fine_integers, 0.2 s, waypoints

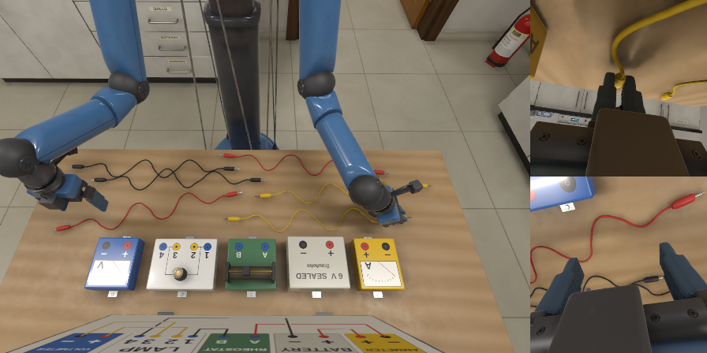R 481 -360 919, 0 0 -100, 0 -100 0, 94. L 467 498 832, -1 68 -74, -100 -2 -1, 11. Base. Camera 754 112 1577, -48 0 -88, -1 100 0
48090,-36024,91874,31414,-2,-16,9400,46738,49846,83198,-18036,17700,6954,1130,0,0,0

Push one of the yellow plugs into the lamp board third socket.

48070,-36051,91892,31413,-6,-6,9400,46557,46265,86176,-19198,17441,5936,20,9,9,1
